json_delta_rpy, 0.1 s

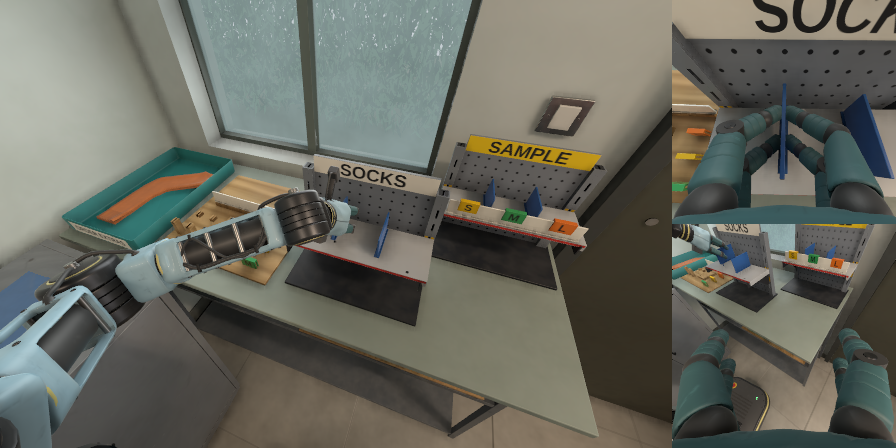R 182 -402 267, 79 39 -48, 42 -90 -5, 112, tips 19 -66 131, 19 66 131, -19 66 131, -19 -66 131. L 577 92 203, 76 -12 -63, -16 -99 -1, 0, tips 18 6 130, 19 -7 130, -19 -7 130, -19 6 130. Base. Head 11 44. Camera 132 15 612, 71 14 -69, 19 -98 0

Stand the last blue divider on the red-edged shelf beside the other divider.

{"left": {"position": {"x": 0.0, "y": 0.1, "z": -2.1}}}
